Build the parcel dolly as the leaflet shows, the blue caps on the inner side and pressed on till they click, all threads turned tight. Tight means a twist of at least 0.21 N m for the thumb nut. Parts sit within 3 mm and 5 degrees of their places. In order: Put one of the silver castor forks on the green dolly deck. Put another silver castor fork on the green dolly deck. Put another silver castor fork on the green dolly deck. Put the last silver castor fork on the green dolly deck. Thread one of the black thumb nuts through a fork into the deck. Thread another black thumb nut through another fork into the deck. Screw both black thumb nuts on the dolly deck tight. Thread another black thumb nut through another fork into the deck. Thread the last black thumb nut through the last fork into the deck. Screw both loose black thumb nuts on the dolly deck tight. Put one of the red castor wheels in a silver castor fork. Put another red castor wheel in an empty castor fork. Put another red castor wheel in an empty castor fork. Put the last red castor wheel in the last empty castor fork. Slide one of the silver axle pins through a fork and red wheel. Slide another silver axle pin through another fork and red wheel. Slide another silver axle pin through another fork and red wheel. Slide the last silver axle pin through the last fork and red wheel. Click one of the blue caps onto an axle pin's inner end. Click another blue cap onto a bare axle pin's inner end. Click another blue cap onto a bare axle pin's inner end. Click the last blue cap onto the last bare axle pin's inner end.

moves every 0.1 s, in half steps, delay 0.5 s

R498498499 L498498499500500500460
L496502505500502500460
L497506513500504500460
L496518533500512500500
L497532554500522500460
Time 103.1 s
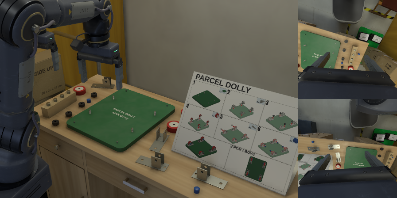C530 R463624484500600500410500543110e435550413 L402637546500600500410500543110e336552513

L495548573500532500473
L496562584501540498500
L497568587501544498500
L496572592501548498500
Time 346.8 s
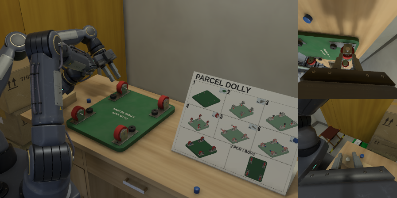C530 R393680565424564502503500600032e420600500 L462680604552576460560500580028e368630581

R501502498
R501506498
R501514498
R500518497
R500522497
R500522497
R501516498
R501508498
hold
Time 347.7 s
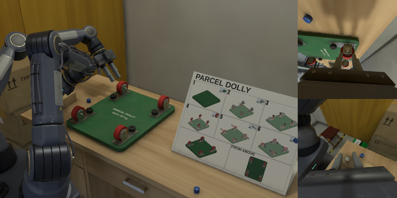C530 R393683565424564502503500600032e420601501 L462680604552576461560500580028e368630581

hold
R501500498500500500468
hold
hold
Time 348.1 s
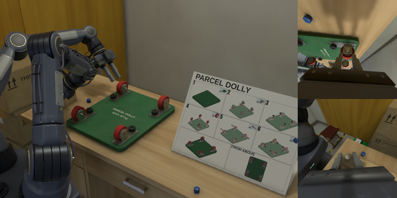C530 R393687565424564502503500600032e420602503 L462680604552576461560500580028e368630581

hold
hold
hold
hold
hold
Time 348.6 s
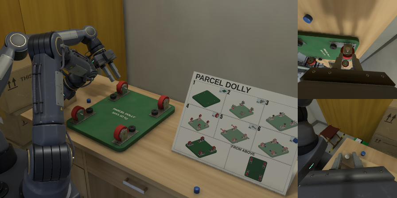C530 R393687565423564502503500600032e421602503 L462680604552576461560500580028e368630581

R500494497
R500488497
R498478499
R498470499
R500462497e494490485
R500456497
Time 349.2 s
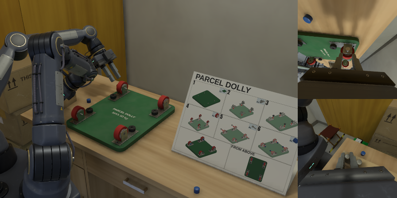C530 R393687565424564502503500600014e421602503 L462680604552576460560500580028e368630581

R500454497
R505456497
R518456494507496501500
R532460489515490497500
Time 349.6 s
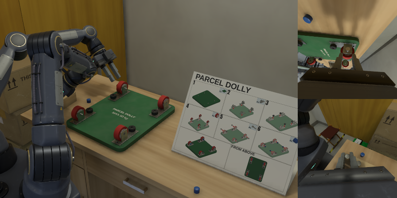C530 R393681565424564502503500600014e420600500 L462680604552576460560500580028e368630581

R556468481529482495500
R575478473541474494500
R592490466552466490500e543482468
R599496459560458486500e544482464
